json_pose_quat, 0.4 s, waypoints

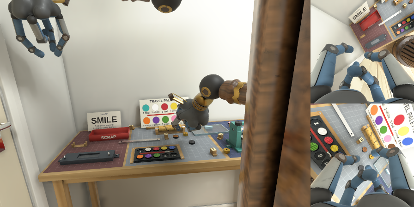R 532 -53 97, 67 6 -74, 9 -100 -1, 30, tips 0 -22 179, 50 0 179, 0 27 178, 26 0 113. L 542 433 448, 39 0 -92, 0 -100 0, 30, tips 0 22 179, 50 0 179, 0 -27 179, 26 0 114. Camera -128 247 402, 94 -25 -25, -27 -96 -6
{"right": {"position": [0.532, -0.053, 0.097], "rotation": [0.018, -0.933, -0.041, -0.358], "gripper": 0.030, "thumb": [0.000, -0.022, 0.179], "index": [0.050, 0.000, 0.179], "middle": [0.000, 0.027, 0.178], "ring": [0.026, 0.000, 0.113]}, "left": {"position": [0.542, 0.433, 0.448], "rotation": [0.001, 0.980, -0.002, 0.197], "gripper": 0.030, "thumb": [0.000, 0.022, 0.179], "index": [0.050, 0.000, 0.179], "middle": [0.000, -0.027, 0.179], "ring": [0.026, 0.000, 0.114]}}

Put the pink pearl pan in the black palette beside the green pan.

{"right": {"position": [0.584, -0.181, 0.099], "rotation": [-0.066, -0.918, 0.171, -0.351], "middle": [0.000, 0.028, 0.179], "ring": [0.026, 0.000, 0.114]}, "left": {"gripper": 0.029, "index": [0.049, 0.000, 0.179]}}
